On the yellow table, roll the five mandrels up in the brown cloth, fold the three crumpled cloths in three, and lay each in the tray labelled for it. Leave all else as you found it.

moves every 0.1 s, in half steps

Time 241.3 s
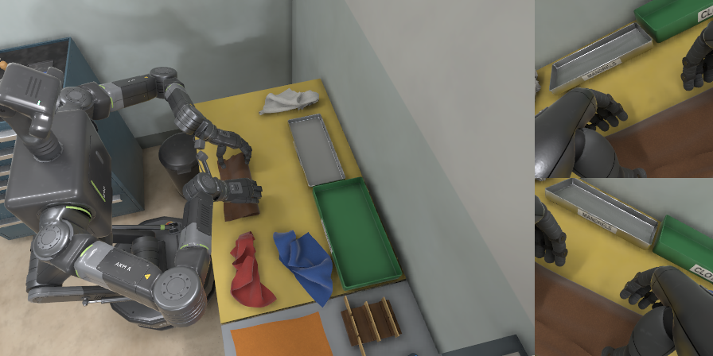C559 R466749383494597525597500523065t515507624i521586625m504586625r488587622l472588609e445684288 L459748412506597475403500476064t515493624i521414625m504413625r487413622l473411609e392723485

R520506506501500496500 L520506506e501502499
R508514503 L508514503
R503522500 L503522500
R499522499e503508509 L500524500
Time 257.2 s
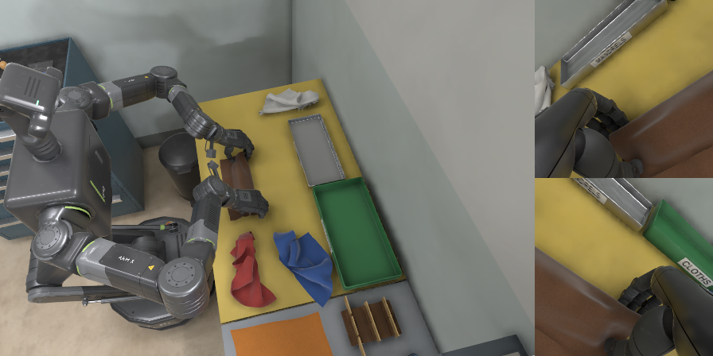C559 R472759373499600501597501523037t515517625i521568625m504569625r488569622l473568609e446684292 L460759424500600499403499477036t515483625i521432625m504432625r487432621l472432609e392722485

Rt500508500i500495500m500495500r500495500l500496500 Lt500494500i500505500m500505500r500505500l500505500
Ri500494500m500495500r500495500l500496500 Lt500493500i500505500m500505500r500505500l501505500
Rt500508499i500494500m500495500r500495500l500496500 L501502501t500493500i500505500m500505500r500505500l501505500
Rt500509499i500494500m500494500r500495500l500496500 Lt500492500i500505500m500505500r500505500l500505500
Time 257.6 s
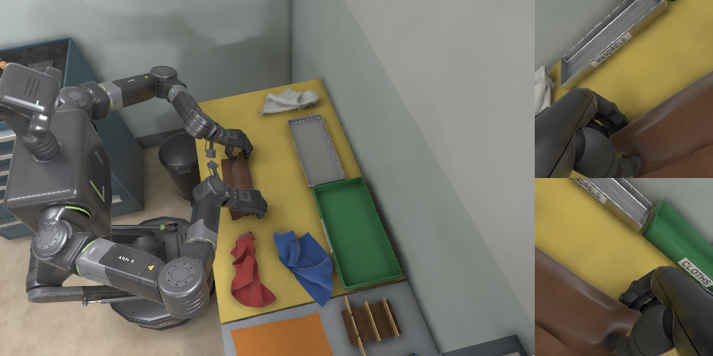C559 R472759373499600501597501523025t515522625i521561626m504562626r488562622l472562609e446684292 L460759424500600499403499477024t515477625i521438625m504438625r487438621l473439609e392722485

R499502499i500494500m500494500r500495500l500496500 Lt500492500i500505500m500505500r500505500l500504500
Rt500507500i500494500m500494500r500495500l500496500 L499502501t500492499i500506500m500505500r500505500l500505500
Rt500507500i500493500m500494500r500495500l500496500 Lt500491499i500506500m500505500r500505500l500505500
Rt500507499i500493499m500494499r500495500l500496500 Lt500492499i500506500m500505500r500505500l500505500
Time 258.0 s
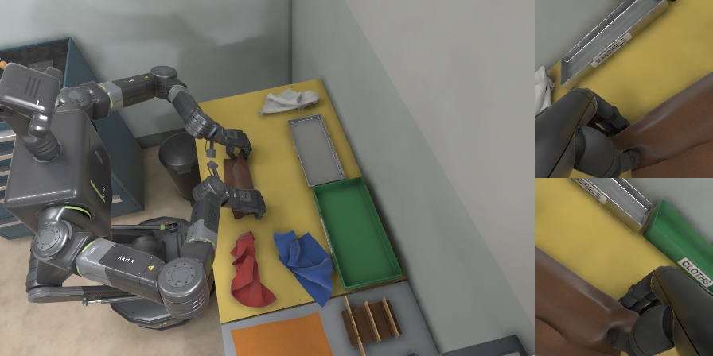C559 R472759373499600501597501523013t515527625i521556627m504555626r488556622l472557609e446684292 L460759424500600499403500477011t516470625i521445626m504444626r487444622l472445609e392722485

Rt500503499i500492498m500494499r500495500l500496500 Lt499493500i500507500m500506500r500505500l500505500
Ri500493498m500494500r500495500l500496500 Lt499493500i500507499m500506500r500505500l500505500
Rm500495500r500495500l500495500 Lt499498499i500507498m500506499r500505500
R499504499t500511498i499495498m500500499r500496500 L499504501500500500500t500491498m500503499r500504500
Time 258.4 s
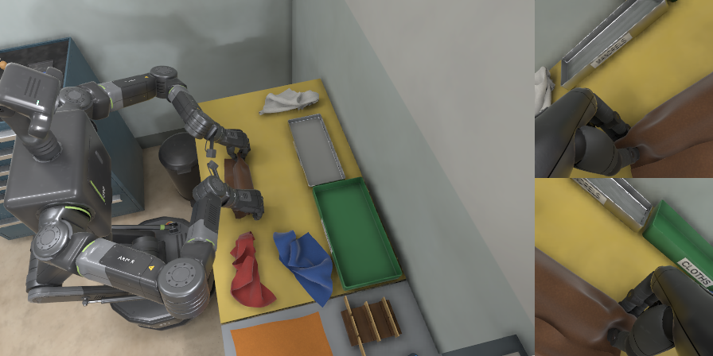C559 R472759373499600501597501523006t516528625i522551626m504548626r488550622l472552609e446684292 L461758424500600498403500477004t516468626i521449626m504450626r487451622l472451609e393722485

Rt500519496i498491497m500499498 Lt500483495i499509497m500504498
Rt501526492i498488495m500497497 Lt501475492i498513495m500505497
Lt502474491i498513494m500506496
L500502503
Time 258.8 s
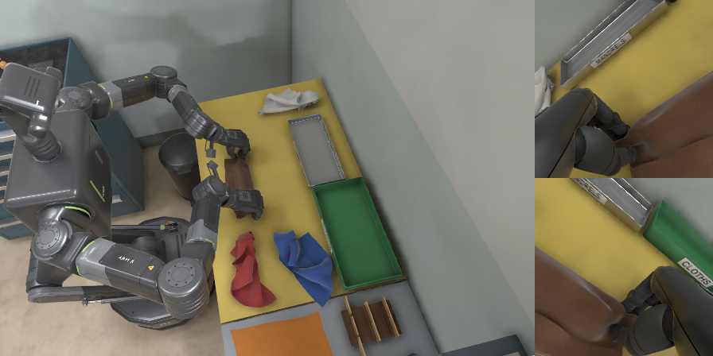C559 R472759374499600502597501523001t516533624i521550626m504549624r488547622l472549609e447684292 L461759424500600498403500477001t516466625i521450626m504450626r487453622l472451609e392722485

R500502497m501495498
Rt501522492
Ri498487494
R499504499 Li498515494
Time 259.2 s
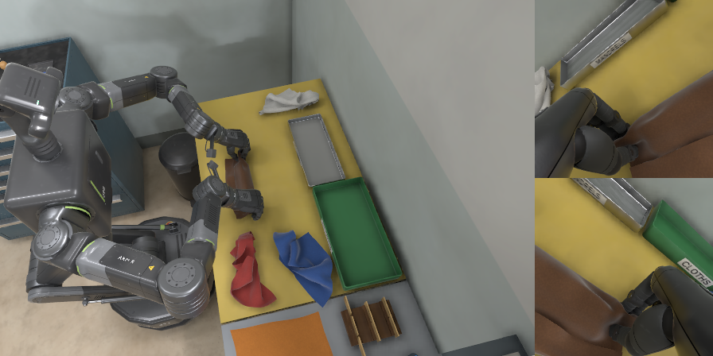C559 R472759374499600502597501523001t516533624i521550626m504548625r488547622l472549609e446684292 L461759424500600498403500477001t516465625i522449626m503450625r487453622l472451609e392722485

L497504503
hold
hold
R500502497 L499502501
hold
R500504497
L497504503
hold
R500502497
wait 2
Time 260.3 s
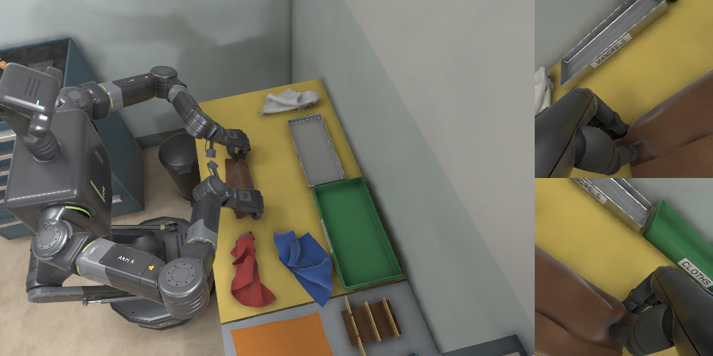C559 R472759374499600502597501523001t516533624i520551626m504548625r488547622l472549609e446684292 L461759424500600498403500477001t516465625i521449626m503450625r487453622l472451609e392722485

R499504499 L499502501
hold
hold
R500502497 L497504503
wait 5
R499500499 L499500501
R499496499 L499498501
R499492499 L499492501
R499488499 L497488503
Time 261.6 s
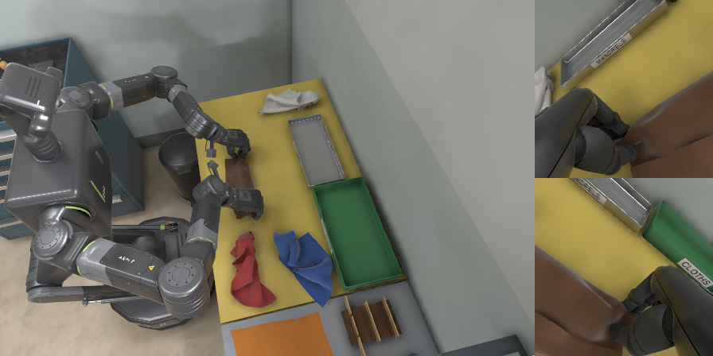C559 R472758374499600501597501523001t516534624i520551626m504548625r488547622l472549609e446683292 L461758424500600498403500477001t516465625i521449626m503450625r487453622l472451609e393722485

R499484499 L499484501
R499482499 L497482500
R499482499 L497482500
R499482499 L497482500
